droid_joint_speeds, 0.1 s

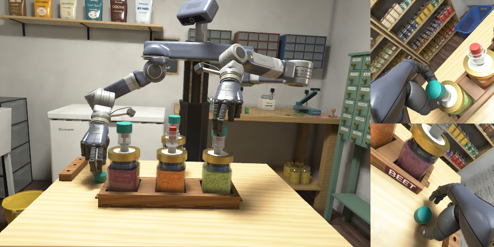R joints 86 61 -92 104 49 -59 20, 471 -357 874, 0 0 -100, 100 0 0, 62, tips 15 8 124, 24 85 125, 6 85 125, -10 40 66, -22 39 59. L joints 20 93 -83 82 64 -71 51, 583 11 1037, 2 -1 -100, -97 26 -2, 34, tips 14 -19 124, 24 -68 125, 10 -68 125, -10 -43 56, -22 -42 51. Torso joints 572. Base. Camera 1277 -132 1187, -98 6 -19, 5 100 5

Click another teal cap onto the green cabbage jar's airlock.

[-0.01, -0.01, -0.01, -0.02, -0.02, 0.01, 0.00, 0.36, 0.000, 0.000, 0.000, 0.000, 0.000, 0.000, 0.000, 0.000, 0.000, 0.000, 0.000, 0.000, 0.000, 0.000, 0.000, 0.00, -0.08, 0.02, -0.01, -0.07, -0.02, -0.03, 0.80, 0.000, 0.000, 0.000, 0.000, 0.000, 0.000, 0.000, 0.000, 0.000, 0.000, 0.000, 0.000, 0.000, 0.000, 0.000, 0.007, 0.000, 0.000, 0.00]
